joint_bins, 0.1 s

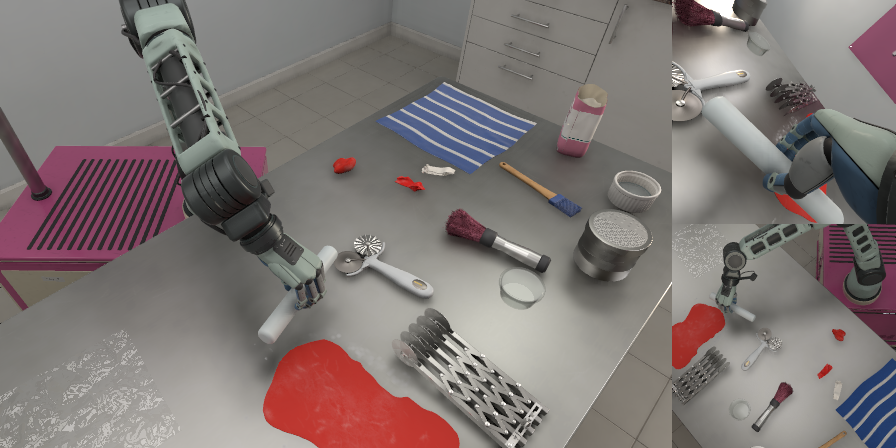R joints 81 17 16 89 27 50 -58, 569 -644 91, 0 1 -100, 92 -38 -1, 24, tips 12 17 105, 17 54 105, 3 53 105, -10 52 103, -23 49 92. Camera 626 -1106 697, -1 71 -71, 100 1 0

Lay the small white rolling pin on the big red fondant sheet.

121 128 122 127 121 120 147 28 128 128 128 128 128 128 128 128 128 128 128 128 128 128 128
